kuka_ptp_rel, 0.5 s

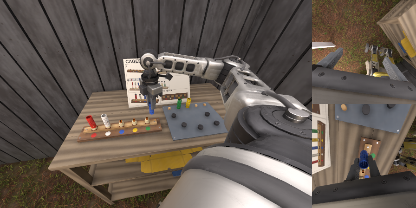R joints 83 69 -77 112 -90 97 -37, 398 -313 121, 0 0 -100, -98 18 0, 23. L joints -4 127 25 107 131 -95 29, 340 331 318, 0 0 -100, 0 -100 0, 110. Torso joints 408. Base. Head -44 38. Camera 102 -60 435, 57 -54 -62, -69 -72 0

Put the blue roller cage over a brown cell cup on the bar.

R: PTP_REL {A1 1.13, A2 -21.80, A3 -0.67, A4 -12.16, A5 -2.51, A6 1.77, A7 12.61}
R: GRIP(20.2)
